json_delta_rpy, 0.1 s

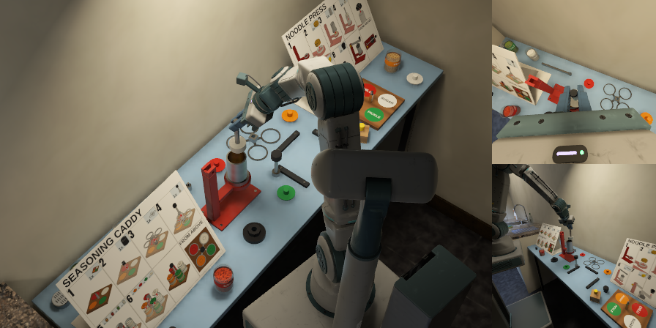R 559 -88 299, 49 39 -78, 62 -78 0, 13. Base. Camera -374 612 1586, 49 -38 -78, -64 -77 -3

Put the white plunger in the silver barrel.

{"arm": {"position": {"x": -2.3, "y": 2.8, "z": -3.2}, "rotation": {"roll": 0.0, "pitch": -0.1, "yaw": 0.6}, "grip": 0.06}}
